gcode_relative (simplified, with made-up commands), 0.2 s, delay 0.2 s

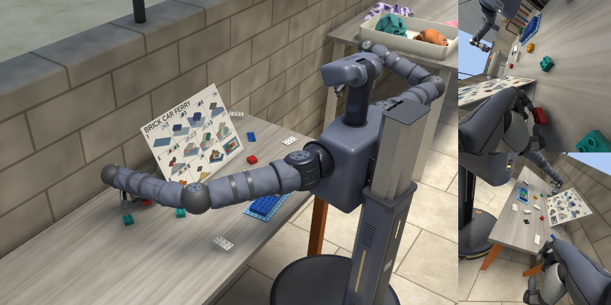R 359 -420 164, 0 0 -100, 18 98 0, 21, tips 17 22 106, 17 72 108, 7 44 74, -10 40 66, -21 39 60. L 531 498 27, 36 -17 -92, 40 92 -1, 15, tips 17 -25 106, 17 -67 107, 6 -43 72, -10 -40 64, -21 -39 57. Base. Camera -654 1222 1177, 59 -57 -57, -69 -72 0

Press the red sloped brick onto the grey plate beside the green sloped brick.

T2 G91 G1 X-40.2 Y0.0 Z26.5 A-0.1 B0.1 C-5.1 S0.6
T2 M100 (middle) 0.0 0.0 -1.7
T2 M100 (ring) 0.0 0.0 -1.3
T2 M100 (little) -0.2 -0.1 -1.1
